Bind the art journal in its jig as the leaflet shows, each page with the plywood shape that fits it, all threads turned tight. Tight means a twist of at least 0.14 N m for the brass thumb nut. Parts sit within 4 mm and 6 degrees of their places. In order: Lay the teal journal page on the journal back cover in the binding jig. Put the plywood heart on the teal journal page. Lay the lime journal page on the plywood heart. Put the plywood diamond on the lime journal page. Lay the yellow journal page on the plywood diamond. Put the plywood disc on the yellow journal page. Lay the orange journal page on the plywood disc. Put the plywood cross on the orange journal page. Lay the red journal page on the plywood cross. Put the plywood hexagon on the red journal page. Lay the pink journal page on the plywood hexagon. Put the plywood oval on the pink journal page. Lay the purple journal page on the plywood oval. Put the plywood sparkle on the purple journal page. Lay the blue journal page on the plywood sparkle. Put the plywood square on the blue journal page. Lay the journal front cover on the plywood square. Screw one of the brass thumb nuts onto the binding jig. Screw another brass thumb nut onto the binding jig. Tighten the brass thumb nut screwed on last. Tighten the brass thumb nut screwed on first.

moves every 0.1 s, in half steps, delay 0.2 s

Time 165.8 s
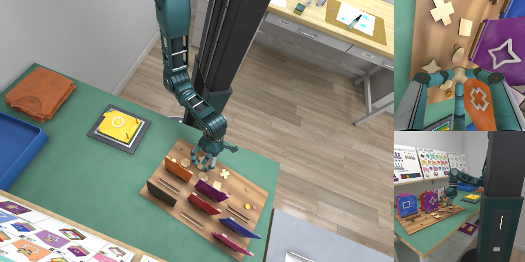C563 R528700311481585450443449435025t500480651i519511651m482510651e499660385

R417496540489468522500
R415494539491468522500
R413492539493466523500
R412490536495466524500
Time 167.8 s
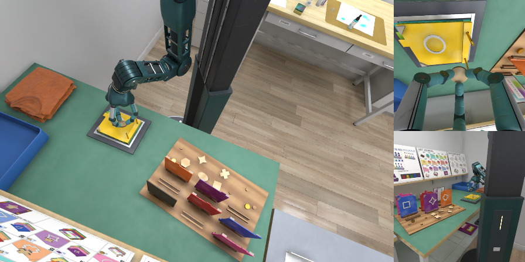C563 R447690348497592462564473429025t500480651i519511651m483510651e501660402

R473538521530476503500
R483542520530476503500
R490542520530476503500
R497540518528478504500
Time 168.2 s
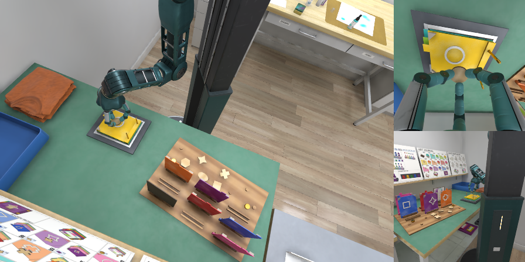C563 R441698353500599483577489437025t500480651i519511651m483510651e497660398

R500532515522482504500t500502499i496498498m504498498
R501520511512488502500
R502510507506494502500
hold
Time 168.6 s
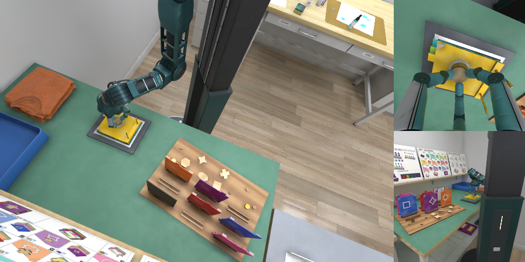C563 R441704357499600499585500447025t500480651i519511651m482510651e497660398

R500500500
hold
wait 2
R501502498501500498500
R501506498502498499500
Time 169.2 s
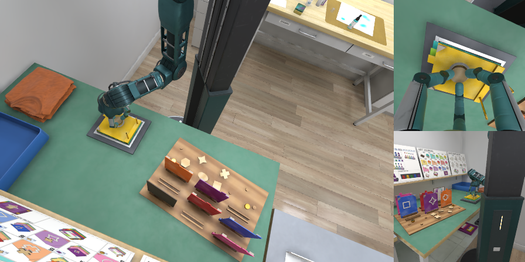C563 R441705357499600499585501448025t500480651i519511651m482510651e497660399

R501508498
R501508498
R500506500
R500506500
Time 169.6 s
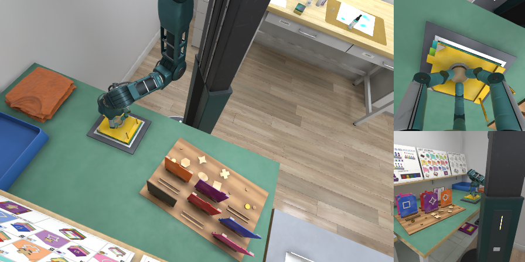C563 R441706357499600501586501449025t500480651i519511651m482510651e497660398

hold
Rt500501500i496498499
Rt500498501i499500500m501500500
Rt500492501i505503501m494504501
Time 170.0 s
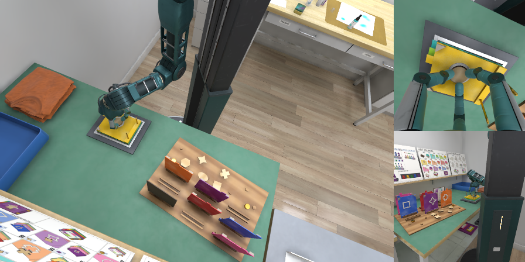C563 R441706356499600500586501449025t500480651i519511651m483510651e497660398

Rt500488501i509505501m489506502
Rt500488501i509505501m488507502
Rm493504501
hold
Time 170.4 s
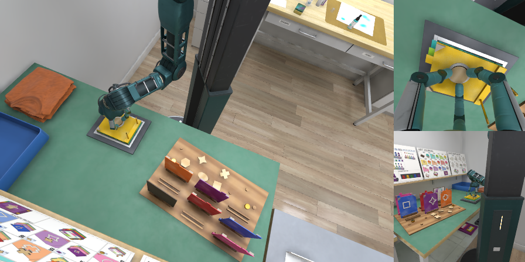C563 R441707356499600500586501449041t500470652i525514652m476514652e497660398

hold
hold
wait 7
R500490500
R502482501
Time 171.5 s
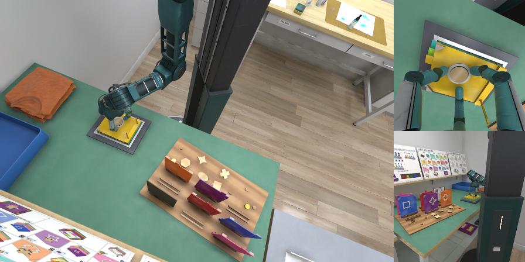C563 R441707357499600500586501449050t500466652i529516652m471517652e497660398

R500478500
R500480500
hold
R500496500
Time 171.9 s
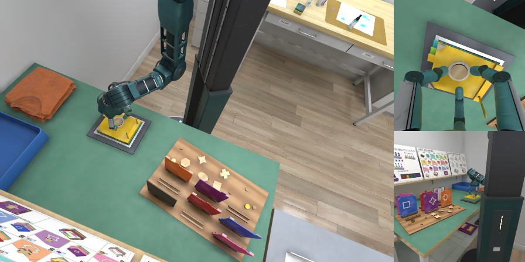C563 R441703357499600500586501449050t500466652i529516652m471517652e497660398

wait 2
R500494500
R500482500e500482500
R500468500e500466500
R500464500e502460501
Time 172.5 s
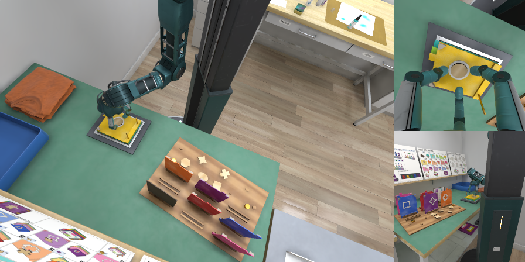C563 R441702357499600500586501449050t500466652i529516652m471517652e497659397

R500474500e502470501
R500488500
hold
hold
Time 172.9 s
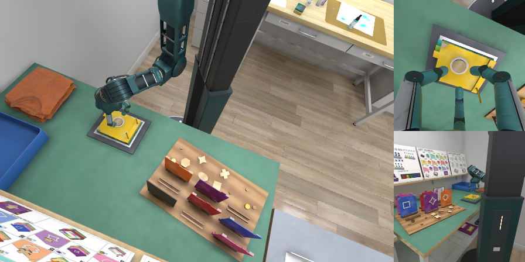C563 R441695357499600500586501449050t500466652i529516652m471517652e497653398

hold
R502496499500498500500
R511488493496488499500t500505500i495497500m505497500
R522480484492478498500t500511500i491495500m510494500
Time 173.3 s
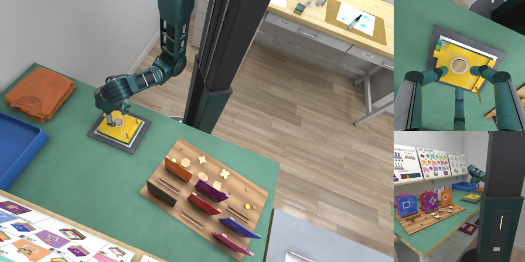C563 R441695356499600500586501449050t500466652i529516652m471517652e497653398

R533474472488470498500t500508500i494497500m506496500
R540470466486466498500t500503499i495497498m505497498
R548470460486464498500t500501500i499499500m502499500
R553470455487464496500i499499500m502499500
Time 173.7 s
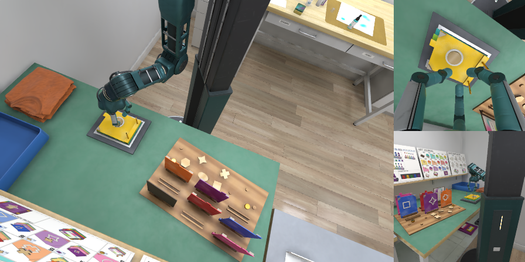C563 R447690351501600493594497467033t500475652i521512652m479512652e499653401

R558472453487464496500t500504499i495497498m505497498
R560474453487462496500t500501501i500500501m501500501
R561476451487462496500t500501500i499500500m501500500
R561476450485464495500t500503499i496498499m504497499
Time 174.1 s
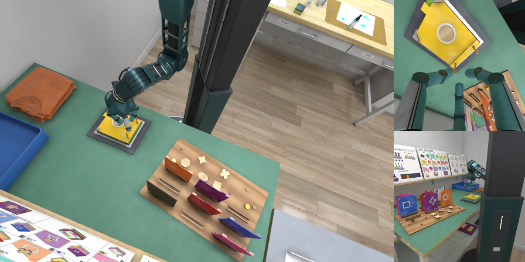C563 R459684341506599485600493493026t500477652i518511651m482510651e498652404

R562474448485464495500t500501500i499500500m501499500
R562474448487464494500t500503499i497498499m504498498
R560474447487462494500t500499501i502501501m497502501
R562476448487462496500i502501501
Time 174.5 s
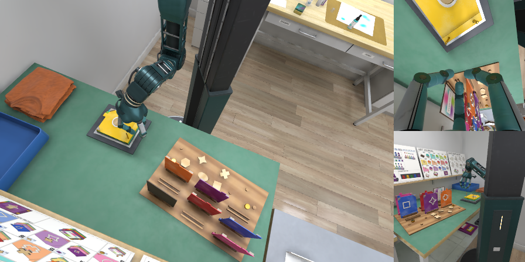C563 R472679331513597478598491520023t500479652i517510651m484509651e496653403

R562478448487464496500
R563478450487464496500m498501501
R561478450487464496500
R561478450487462496500
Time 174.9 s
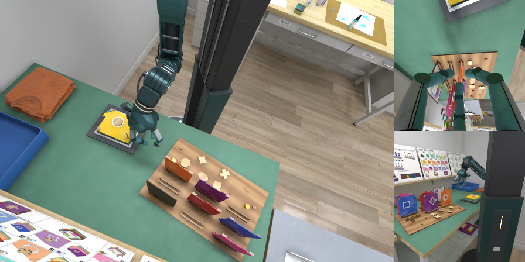C563 R485674320521594474589492546027t500478652i519511652m481511652e494653398

R562480448487462494500
R561484451487462494500
R556492459489464497500
R552498468489464497500
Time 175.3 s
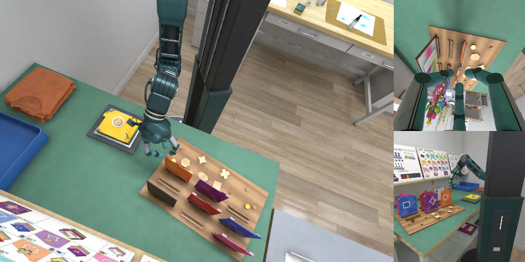C563 R498670309531591473573495568027t500478652i519511652m481511653e494653392

R542504477490468497500
R529506486490476497500
R517506493494484498500
R507504496497492497500
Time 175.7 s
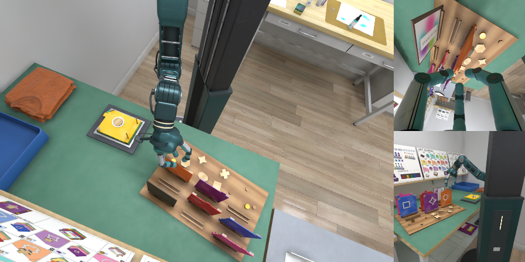C563 R507670304538589475556499583027t500478652i519511652m481511653e494653389

hold
R500500500500500500500
hold
hold
